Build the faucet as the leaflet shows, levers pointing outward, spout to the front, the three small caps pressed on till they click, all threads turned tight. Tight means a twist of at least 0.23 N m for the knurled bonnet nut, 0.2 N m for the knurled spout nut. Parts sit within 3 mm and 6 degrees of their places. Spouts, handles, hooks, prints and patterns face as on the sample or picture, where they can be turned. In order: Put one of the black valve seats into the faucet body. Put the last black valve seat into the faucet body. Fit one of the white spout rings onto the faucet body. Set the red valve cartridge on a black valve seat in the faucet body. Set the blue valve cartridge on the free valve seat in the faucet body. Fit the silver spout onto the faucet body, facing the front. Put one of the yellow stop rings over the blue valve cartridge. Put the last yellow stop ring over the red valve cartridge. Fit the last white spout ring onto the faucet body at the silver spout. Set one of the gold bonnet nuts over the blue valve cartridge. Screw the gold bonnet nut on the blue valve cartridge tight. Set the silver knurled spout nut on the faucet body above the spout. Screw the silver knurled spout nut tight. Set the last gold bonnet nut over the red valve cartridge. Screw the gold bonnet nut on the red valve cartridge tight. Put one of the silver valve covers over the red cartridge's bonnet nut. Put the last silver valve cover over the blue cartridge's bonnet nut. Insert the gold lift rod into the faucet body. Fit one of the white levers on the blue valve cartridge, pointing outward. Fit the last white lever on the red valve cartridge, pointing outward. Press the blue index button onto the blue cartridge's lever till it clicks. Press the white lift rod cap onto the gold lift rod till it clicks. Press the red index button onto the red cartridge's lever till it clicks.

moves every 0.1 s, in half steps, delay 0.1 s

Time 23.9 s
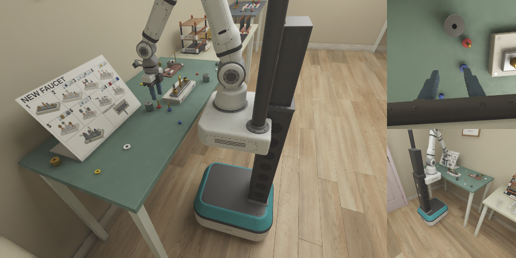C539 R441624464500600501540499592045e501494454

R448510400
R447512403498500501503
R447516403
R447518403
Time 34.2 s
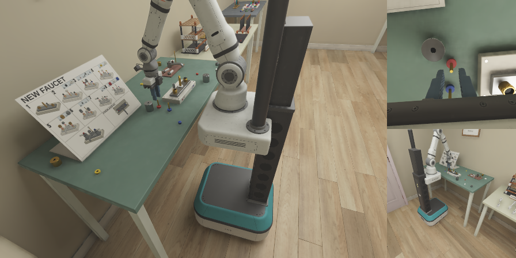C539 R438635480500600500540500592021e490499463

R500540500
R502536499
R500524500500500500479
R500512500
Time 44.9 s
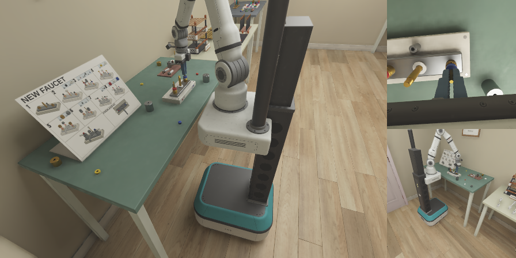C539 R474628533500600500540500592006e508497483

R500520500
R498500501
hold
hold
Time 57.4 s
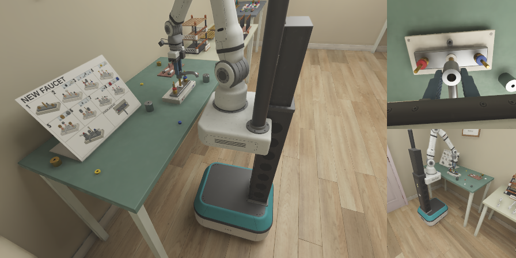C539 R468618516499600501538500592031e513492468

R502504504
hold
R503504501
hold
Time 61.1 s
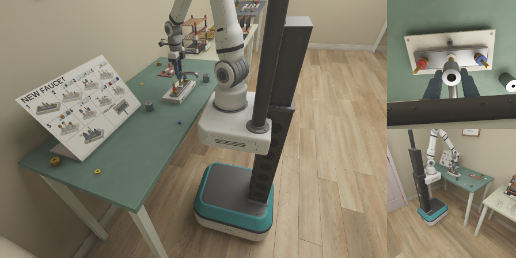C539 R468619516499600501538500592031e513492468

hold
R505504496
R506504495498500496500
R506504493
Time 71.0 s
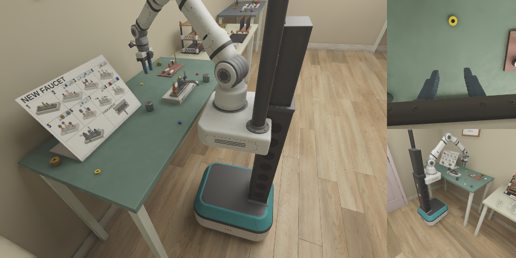C539 R417626545501600499539500592043e477516494

R427566542
R444570532
R469562518
R486544508
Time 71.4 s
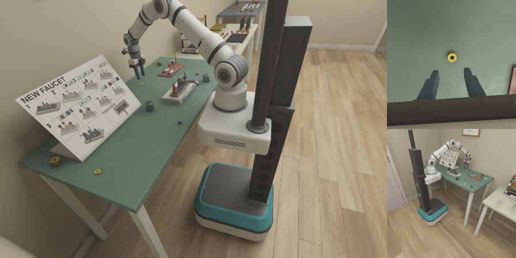C539 R401639553501600499539500592043e465534502

R496522502
R500508500
hold
hold
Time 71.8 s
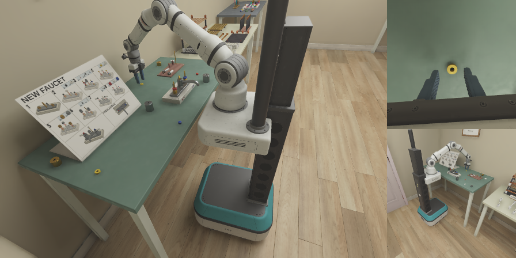C539 R399645555500600500539500592043e462538504

hold
hold
R500510500500502500490
R501522502
R501526502
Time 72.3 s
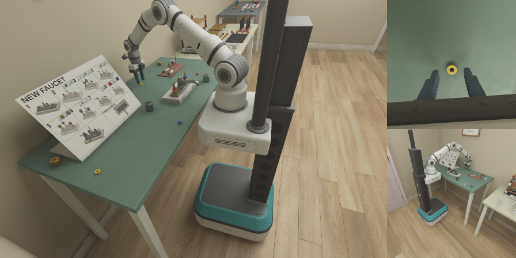C539 R400646555500600500540500592043e462538504

R501520502500500500476
R500512500
R500506500
R500504500
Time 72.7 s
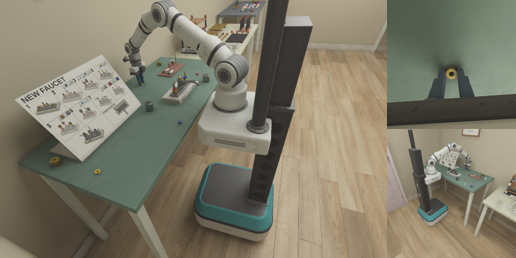C539 R400650555500600500540500592020e461541505

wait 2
R502488499
R505468498
R519440494
R538424487
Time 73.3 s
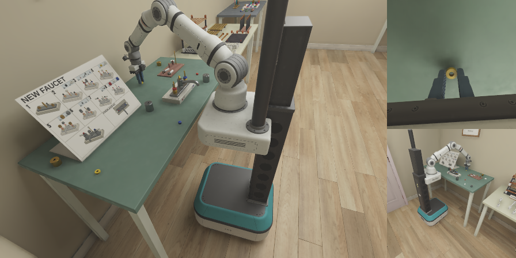C539 R400647555500600500540500592020e462539505

R558418483
R573424478
R585432475
R593442473
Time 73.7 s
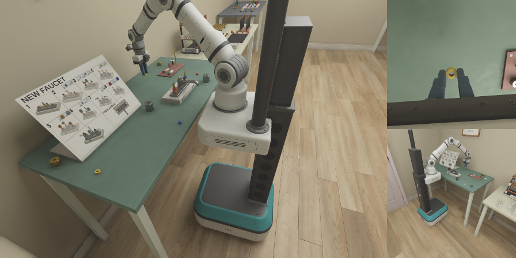C539 R410632552500600500540500592020e472524499

R597450472
R601456470
R602462469
R605468470
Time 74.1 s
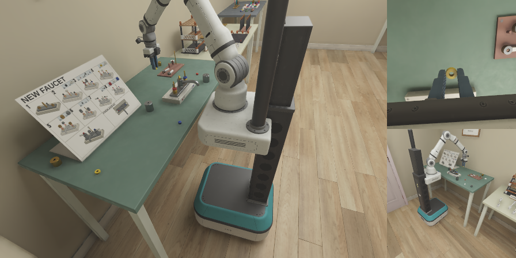C539 R430621546499600500540500592020e486509492

R605474470
R606480467
R606486467
R605494470
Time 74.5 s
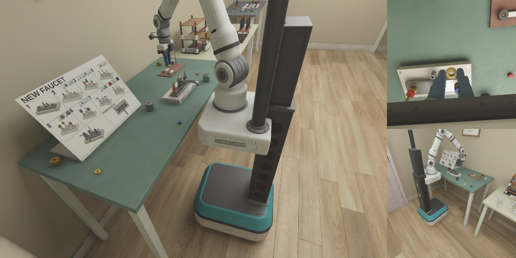C539 R454615539499600500540500592020e501499483

R597506472
R583518475
R554528484
R525530493
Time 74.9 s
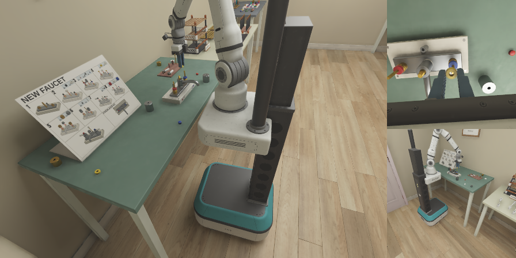C539 R471616534499600500540501592020e512494476

R506520499
R502506499502500499500
hold
hold
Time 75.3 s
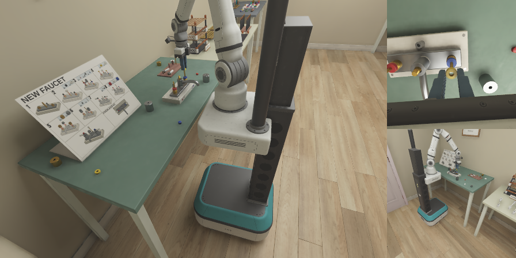C539 R475620533500600500540500592020e512495477

R499504503
R497510503
R499516503
R498522501
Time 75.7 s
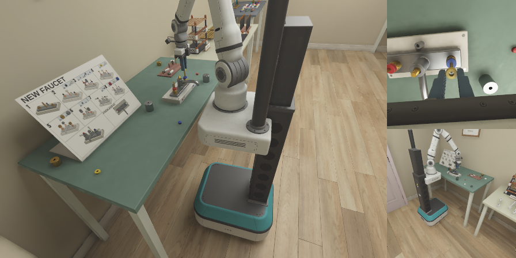C539 R475621533500600500540500592020e511495478

R500536500
R500546500
R500544500
R500530500
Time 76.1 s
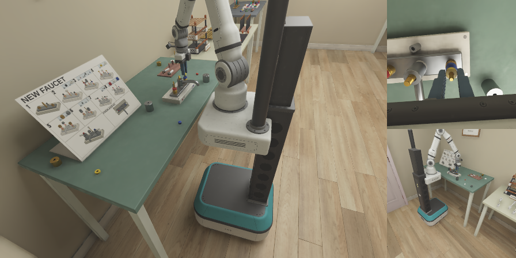C539 R474629533500600500540500592020e508497482

R500514500
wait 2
R500502500500500500512
R500500500
hold
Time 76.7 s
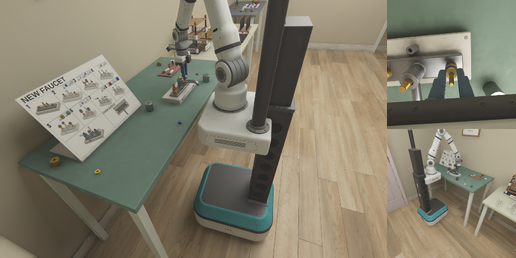C539 R475631533500600500540500592020e507498484

hold
hold
hold
hold
R500482500
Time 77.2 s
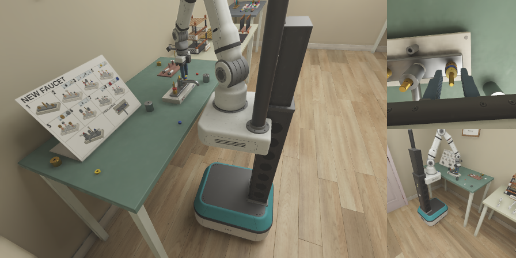C539 R474631533500600500540500592032e507498484

R501460502
R498432510
R495416522501500502500
R487414548502500505500
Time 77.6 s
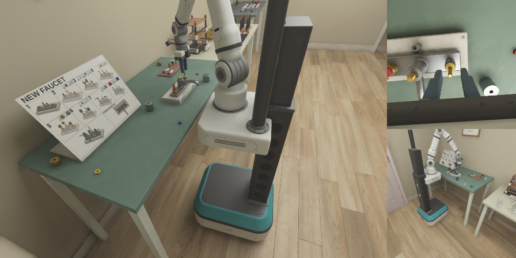C539 R474621534500600501540500592032e510496480

R482422572504500509500
R478434591505500511500
R475444601506500513504
R473456605507500515500
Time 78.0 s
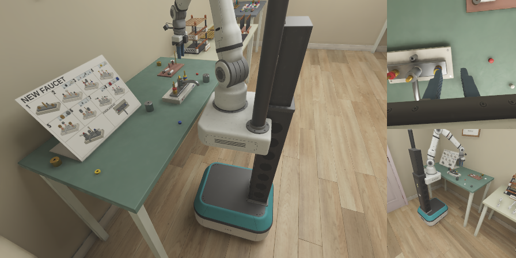C539 R470606550493600503540500592032e513495479

R470464608507500516508
R471472610507500516500
R471476614508500518503
R471482614508500518500
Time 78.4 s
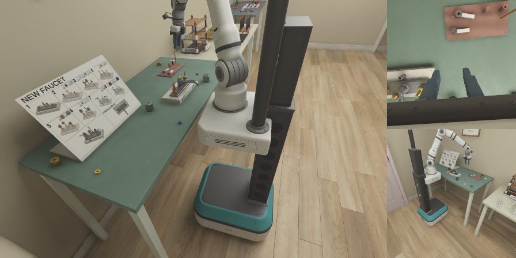C539 R465599569483598507540500592040e511499489

R471490614509500520504
R469498615509500520500
R469502615511500519503
R471510614511500519500
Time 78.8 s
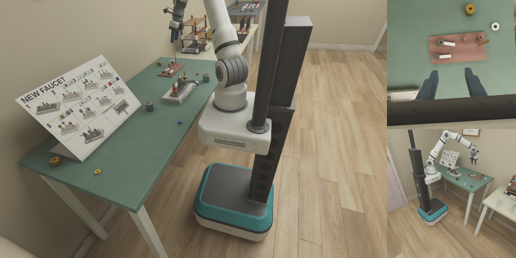C539 R458597596469594513540501592050e508508504

R470518613509500520500
R471528610509500520500
R472538607509500520500
R472548603509500520500
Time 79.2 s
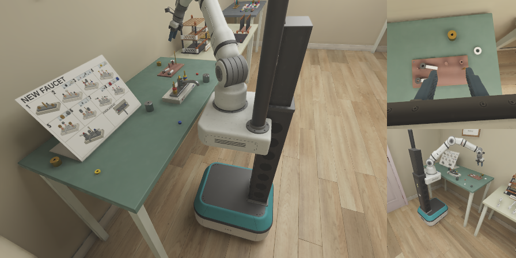C539 R452602618456588518539500592050e506521520

R474560597508500518503
R476574588509502516500
R477584576508502514500
R482594561507500515500
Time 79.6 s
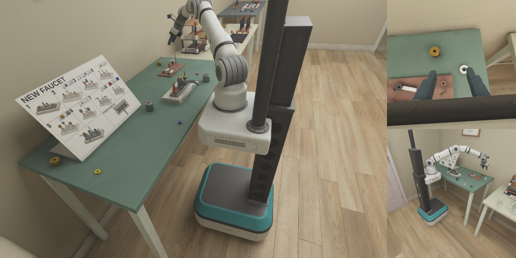C539 R447615637447581523540500592053e504542535

R487602550506500513500
R491602535504502509500
R494592520505502506500
R495572509
